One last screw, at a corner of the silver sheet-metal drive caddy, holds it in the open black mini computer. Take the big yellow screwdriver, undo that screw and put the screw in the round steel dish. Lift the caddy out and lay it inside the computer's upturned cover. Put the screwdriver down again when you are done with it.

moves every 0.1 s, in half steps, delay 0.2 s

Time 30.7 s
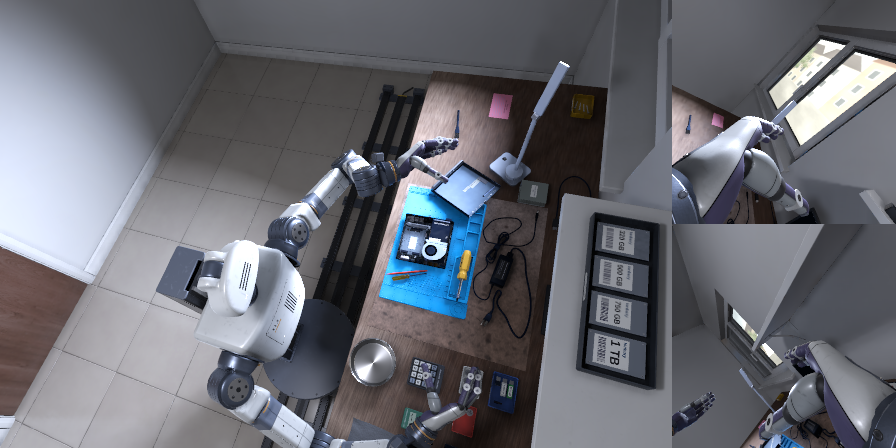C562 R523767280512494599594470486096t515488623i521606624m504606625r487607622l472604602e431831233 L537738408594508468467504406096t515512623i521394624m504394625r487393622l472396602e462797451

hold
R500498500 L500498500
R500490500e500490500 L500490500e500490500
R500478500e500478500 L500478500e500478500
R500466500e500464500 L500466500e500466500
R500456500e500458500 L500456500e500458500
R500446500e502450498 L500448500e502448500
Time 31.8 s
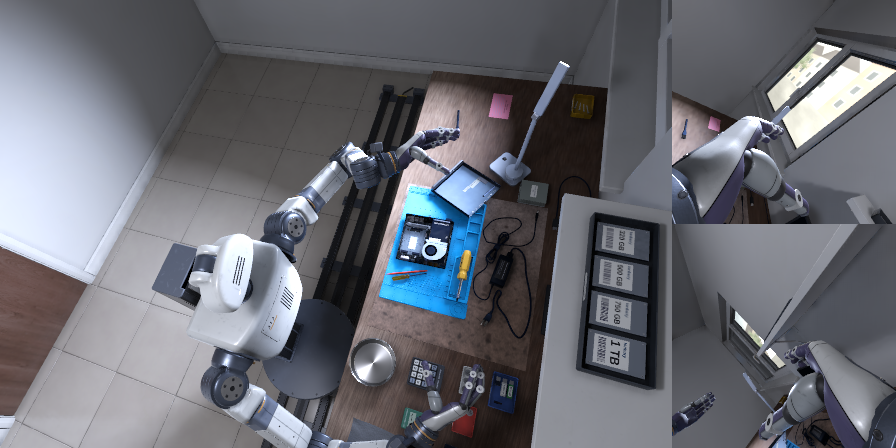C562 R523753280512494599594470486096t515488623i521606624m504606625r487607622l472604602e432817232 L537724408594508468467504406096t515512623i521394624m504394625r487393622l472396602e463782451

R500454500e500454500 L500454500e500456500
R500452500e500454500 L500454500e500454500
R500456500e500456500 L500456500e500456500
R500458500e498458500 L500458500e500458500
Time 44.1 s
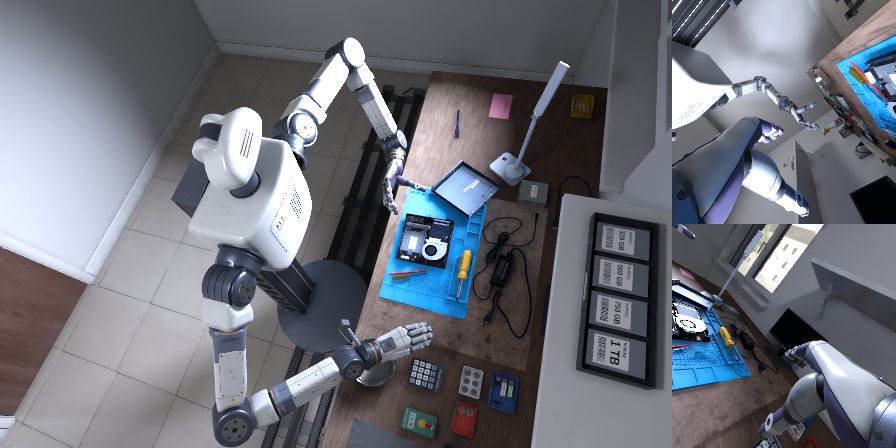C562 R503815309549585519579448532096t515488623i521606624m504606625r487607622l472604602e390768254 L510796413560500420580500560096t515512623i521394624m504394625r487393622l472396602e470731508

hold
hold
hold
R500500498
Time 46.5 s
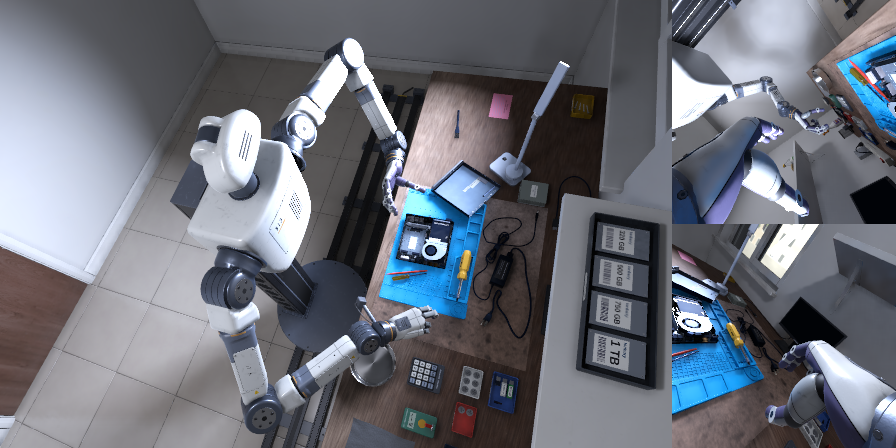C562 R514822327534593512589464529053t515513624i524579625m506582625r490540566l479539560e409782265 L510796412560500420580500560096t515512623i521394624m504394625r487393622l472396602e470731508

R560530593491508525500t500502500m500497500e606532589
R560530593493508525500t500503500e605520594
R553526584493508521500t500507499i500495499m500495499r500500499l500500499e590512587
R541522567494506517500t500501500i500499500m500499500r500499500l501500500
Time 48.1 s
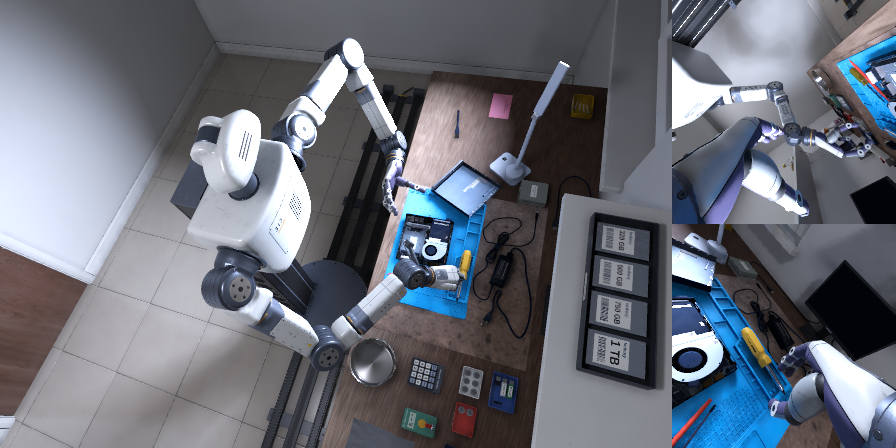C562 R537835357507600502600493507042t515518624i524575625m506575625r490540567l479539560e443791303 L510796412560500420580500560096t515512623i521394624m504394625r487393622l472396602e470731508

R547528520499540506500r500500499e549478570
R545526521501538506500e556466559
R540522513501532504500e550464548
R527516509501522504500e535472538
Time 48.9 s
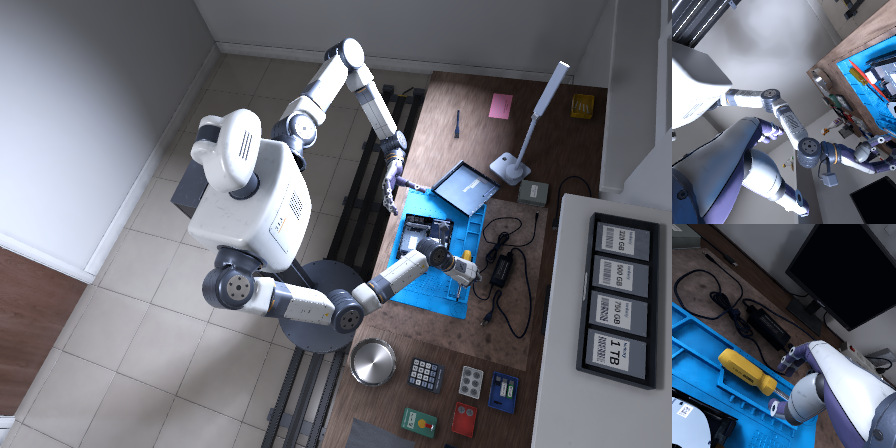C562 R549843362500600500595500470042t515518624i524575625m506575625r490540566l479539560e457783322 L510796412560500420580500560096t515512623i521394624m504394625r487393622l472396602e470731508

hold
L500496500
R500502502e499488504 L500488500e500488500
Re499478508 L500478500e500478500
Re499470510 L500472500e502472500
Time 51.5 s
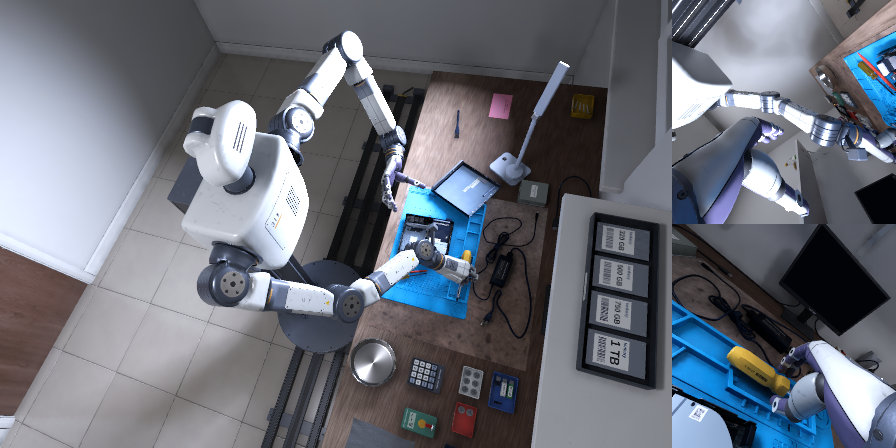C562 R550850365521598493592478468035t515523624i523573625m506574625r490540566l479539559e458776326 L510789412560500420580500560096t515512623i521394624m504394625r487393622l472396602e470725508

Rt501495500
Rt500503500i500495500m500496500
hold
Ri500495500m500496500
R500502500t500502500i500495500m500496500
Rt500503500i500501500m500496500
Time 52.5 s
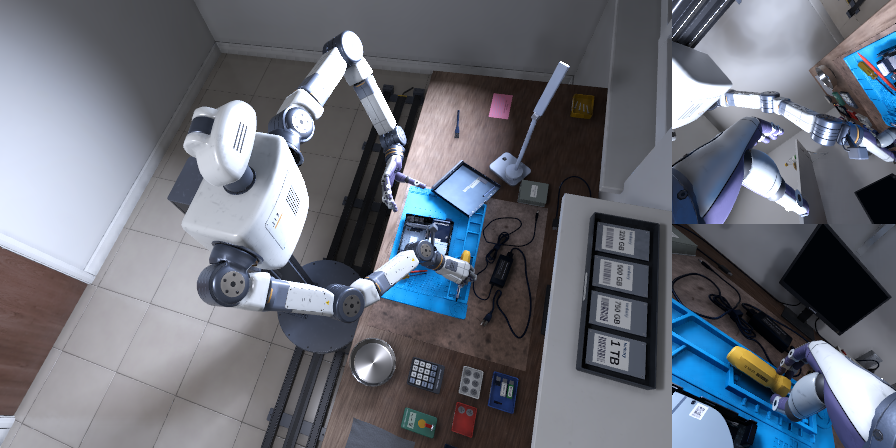C562 R550851365521598493592478468028t515525624i523569625m506567625r490540566l479539559e458776326 L510790412560500420580500560096t515512623i521394624m504394625r487393622l472396602e470725508

Rt503526491i498486496m500488495r500500497l501500497
Rt502525491m499487495r500500497
Ri498485496m499487495r500500497l501501498
Ri498485495r500500497l500500498
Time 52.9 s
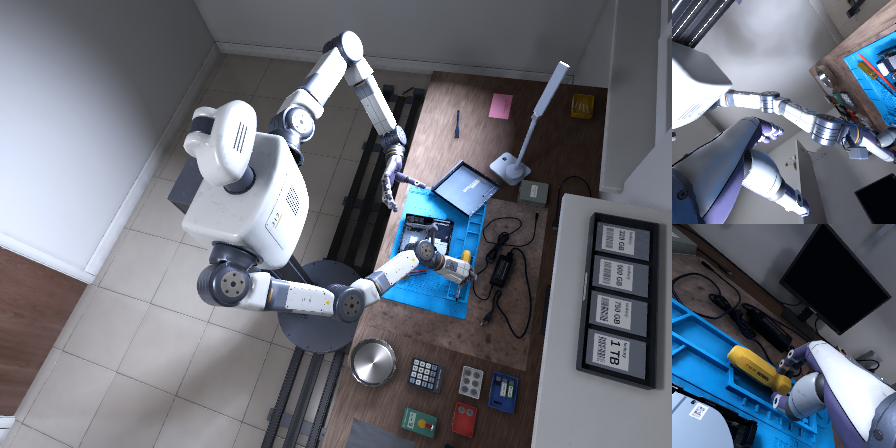C562 R550851365521598493592478468023t515529623i524566625m506567625r490540563l479539557e458776326 L510790412560500420580500560096t515512623i521394624m504394625r487393622l472396602e470725508

Rt503524492r500500497l500500498
hold
Rr500501497l500501498
Re510492497
Re517484494
Rr499501499l500501499e523480491
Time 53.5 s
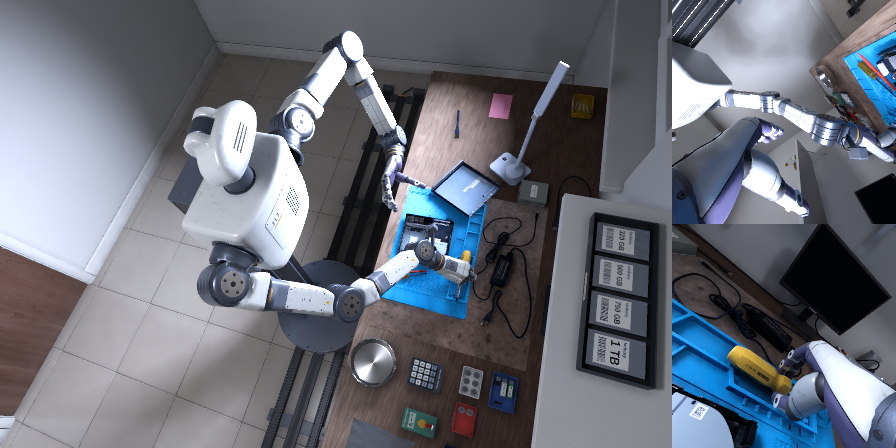C562 R550851365521598493592478468023t515528623i523566625m506567625r490540558l479540553e458776326 L510790412560500420580500560096t515512623i521394624m504394625r487393622l472396602e470725508

Re523478493
R500494500e523478489 L499500496
R500476500r500501499l500501499e524474479 L501498476502500500500
R498452500500500502500e521476461 L499496448506500499500
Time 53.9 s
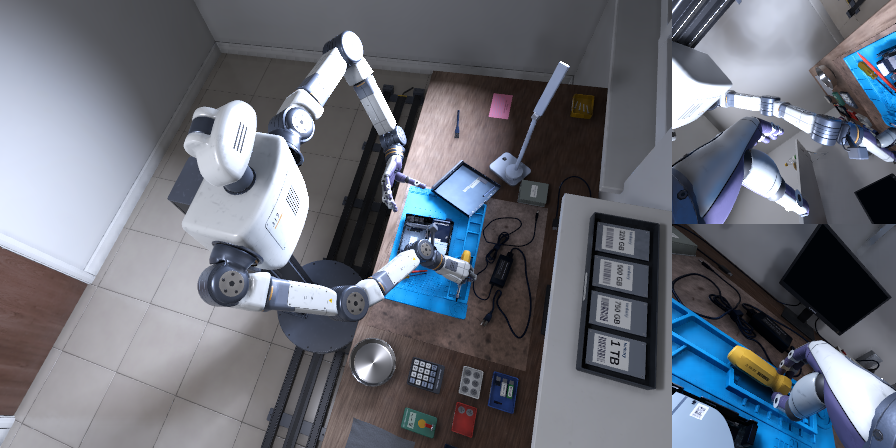C562 R550851365521598493592478468023t515528624i523565625m506566625r490542557l478541552e463771324 L510790412560500420580500560096t515512623i521394624m504394625r487393622l472396602e470725508

R488426503505500507500e517474441 L499494415510500499500
R475414509512498513500e514476434 L499494393512500498500
R462426515519498522500e506478437 L499494383514500498500
R450446520524496527500e501486447 L498494387514500498500
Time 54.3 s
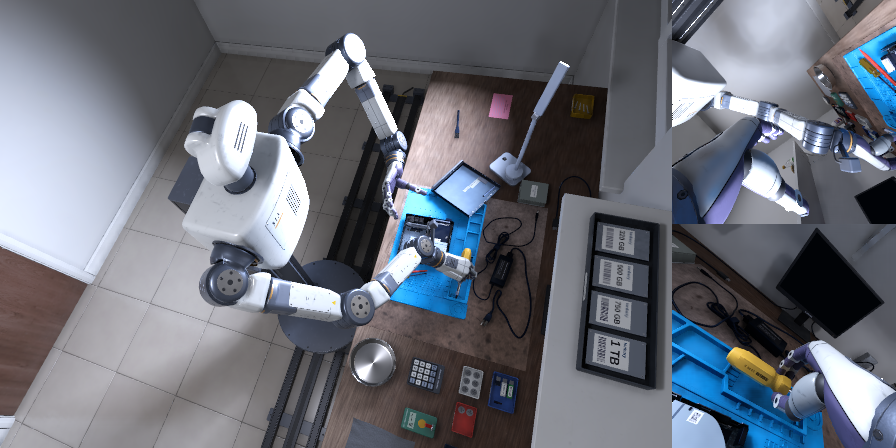C562 R549843365519598494593480468023t515528624i523565625m506566625r490542556l478542551e466768318 L510789403560503420580497560096t515512623i521394624m504394625r487393622l472396602e472727506

R445460525526496531500 L497494416510500499500
R448466523524496529500 L499498458
R468478516516498518500
R487490506507498507500
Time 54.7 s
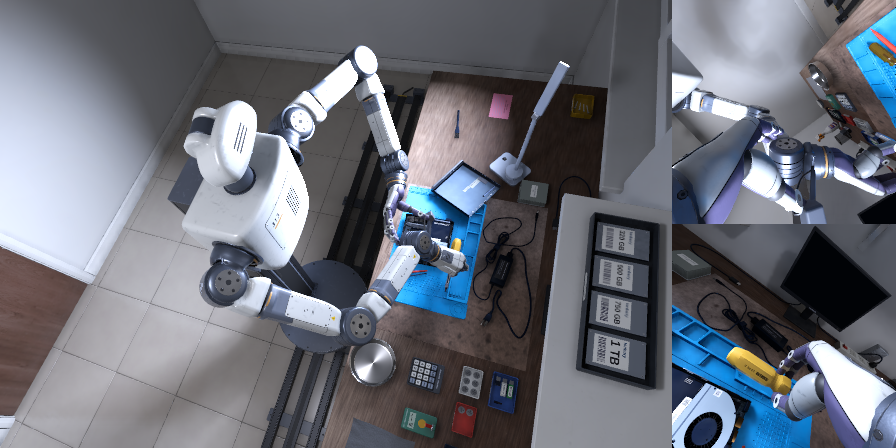C562 R539831369503600508595500468023t515528624i523565625m506566625r490542556l478542551e466764307 L510788382560509421580491560096t515512623i521394624m504394625r487393622l472396602e480735500

hold
L500500500
R502500500
hold
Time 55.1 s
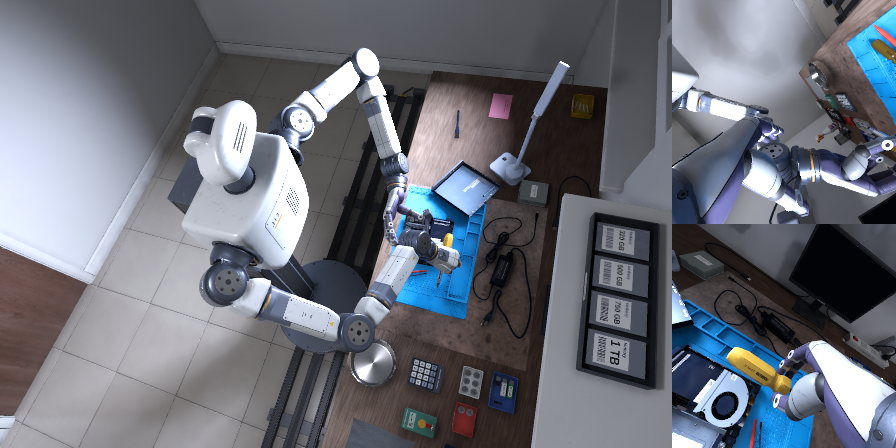C562 R534828371495599515595510470023t515528624i523565625m506566625r490542556l478542551e465764304 L510788381560509421580491559096t515512623i521394624m504394625r487393622l472396602e481736499

R498498502502500502500
R489492507507498505500
R480482515511494511500
R469472524518490516500
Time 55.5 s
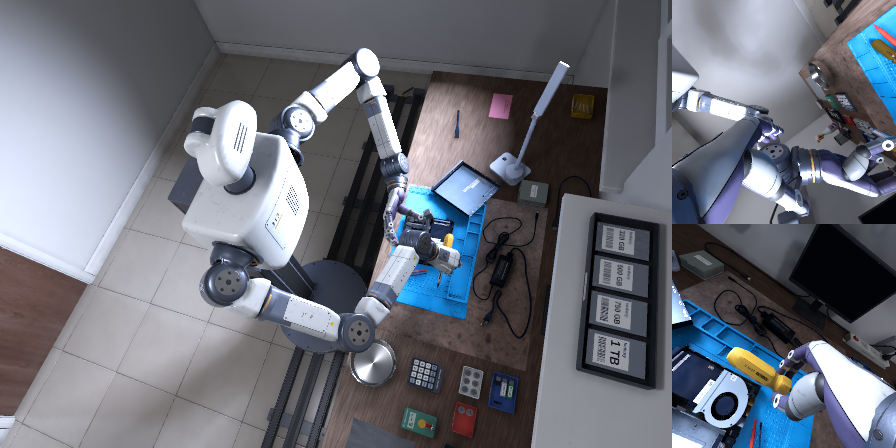C562 R535828371494599516595510470023t515528624i523565625m506566625r490542556l478542551e466764304 L510788380560509421580491559096t515512623i521394624m504394625r487393622l472396602e481736499

R460464531525486521500
R454462536527484523500e497494478
R454462536529484523500e497494480
R460462533531484520500
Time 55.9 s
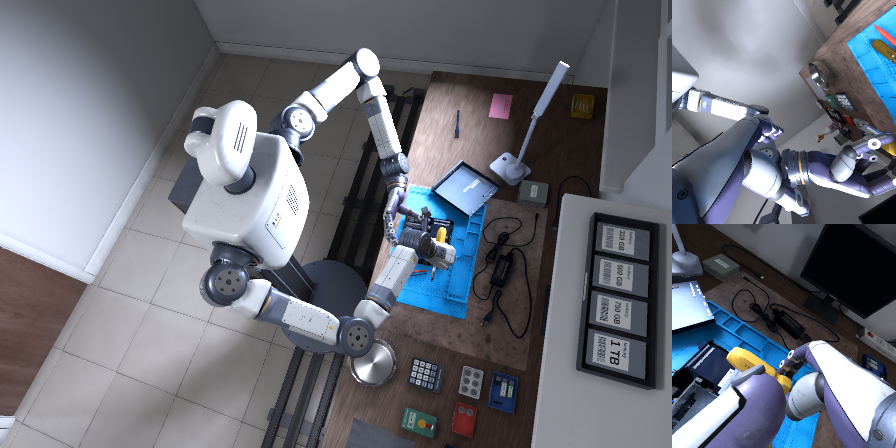C562 R529823376483595526595523478023t515528624i523565625m506566625r490542556l478542551e465764301 L510788380560509421580491559096t515512623i521394624m504394625r487393622l472396602e481736499

R462464533533486518500
R465468529534486516500
R468468530536488514500
R471470526538488511500
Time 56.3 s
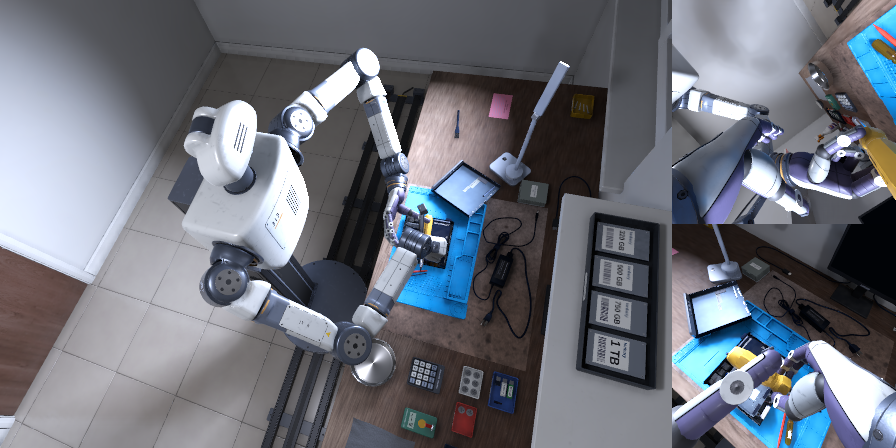C562 R519816384467585542592539494023t515528624i523565625m506566625r490542556l478542551e463764297 L510788380560509421580491559096t515512623i521394624m504394625r487393622l472396602e481736499

R473470524537490507500
R478472517539492503500
R483476512538496501500
R489480509540498501500
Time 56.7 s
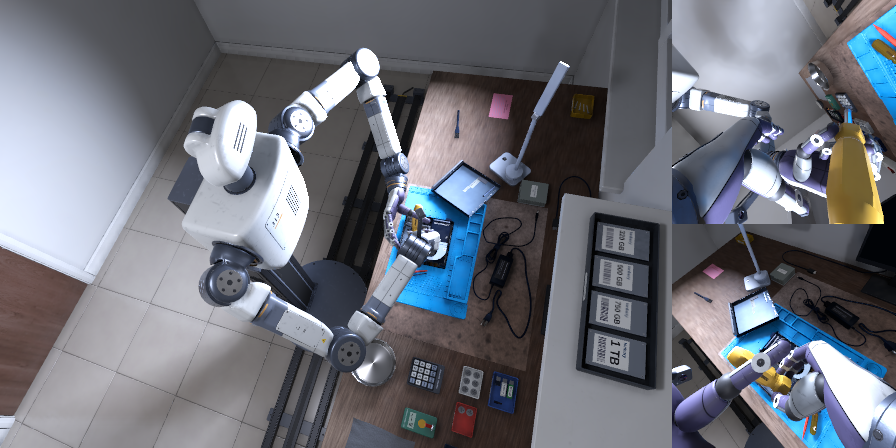C562 R512808390456567560588545514023t515528624i523565625m506566625r490542556l478542551e457769293 L510788380560509421580491559096t515512623i521394624m504394625r487393622l472396602e481736499

R491480505540498499500
R496484497540502495500
R501488490537506493500
R504492483537508491500
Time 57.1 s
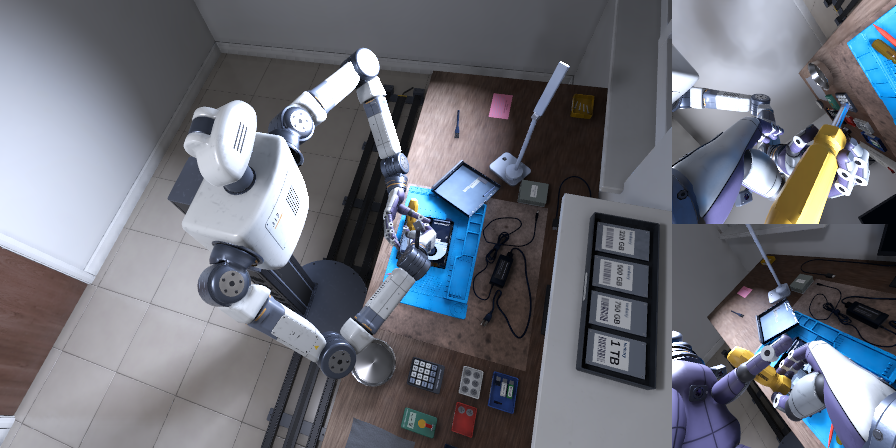C562 R510804392455552573588540526023t515528624i523565625m506566625r490542556l478542551e451773292 L510788380560509421580491559096t515512623i521394624m504394625r487393622l472396602e481736499

R507492479537510489500t501524491r500501500
R510494468537514487500
R513496460533518488500
R514498452531520488500
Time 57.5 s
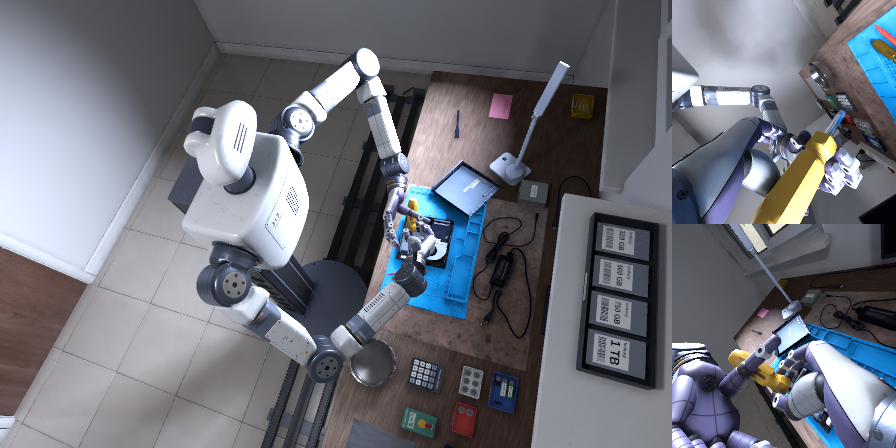C562 R511801390462534586591528530022t516528624i523565625m505566624r490543556l478542551e442780291 L510788380560509421580491559096t515512623i521394624m504394625r487393622l472396602e481736499

R516498448530522486500
R517504439529526486500t499524492m500490497 Lt501501500
R516508433527528487500
R515512428522530485500
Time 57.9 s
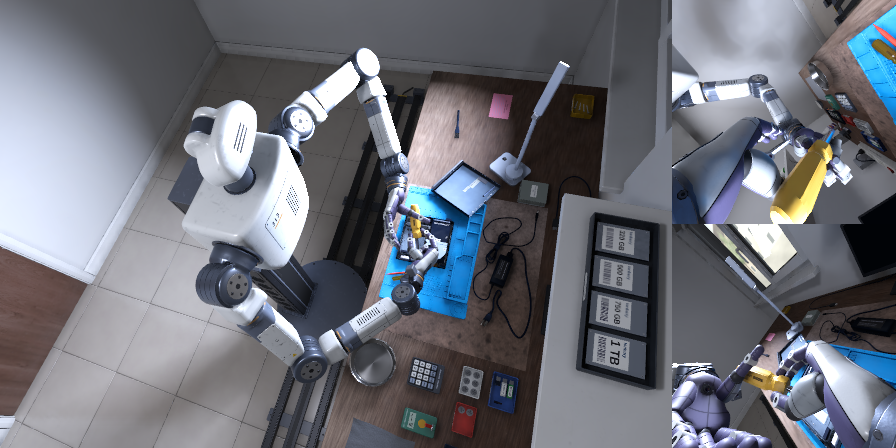C562 R515800382476518595597514522022t516528624i523565625m505565624r490543556l478542551e430787292 L510788380560509421580491560096t515512623i521394624m504394625r487393622l472396602e481736499

R513516426520530485500 L500500498t503503499
R510516438517526490500t502526490i499489497m500486495e455520528 L498500486502498500500
R507512457511518493500 L499500476t501501500
R505506477505510495500 L499498480502500500500
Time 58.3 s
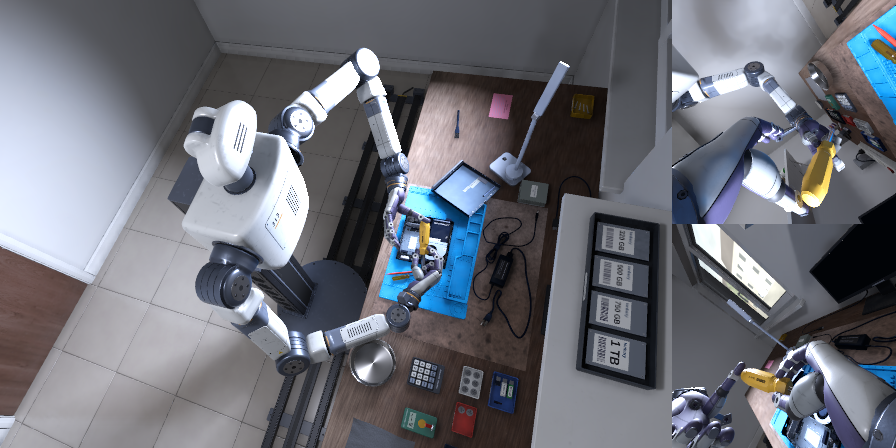C562 R519802368497504600600502503019t513529624i523561624m505565624r490543556l478542551e417793298 L510788380560509421580491559096t515512623i521394624m504394625r487393622l472396602e481736499

Lt499499500
R500500500502500500500
hold
hold
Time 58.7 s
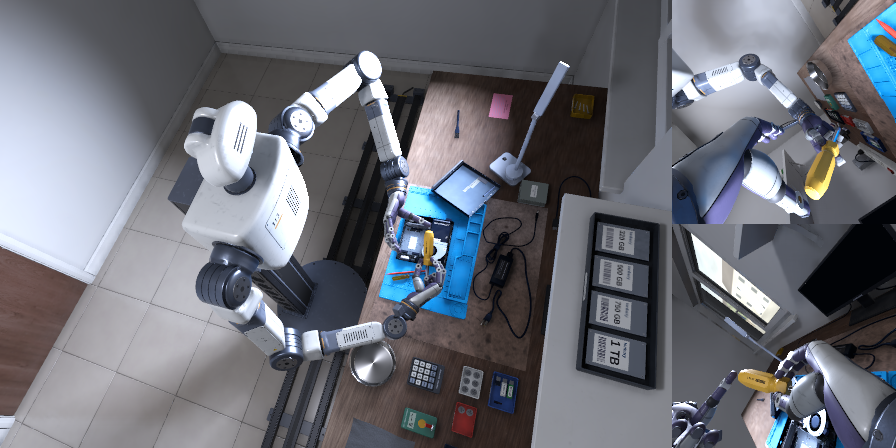C562 R520803362506499600600498494019t513530623i524560624m505566625r490543556l478542551e414795300 L510788377561510421580490560096t516513623i521394624m504394625r487393622l472396602e482737498

Rt504526491
hold
hold
R500498502
hold
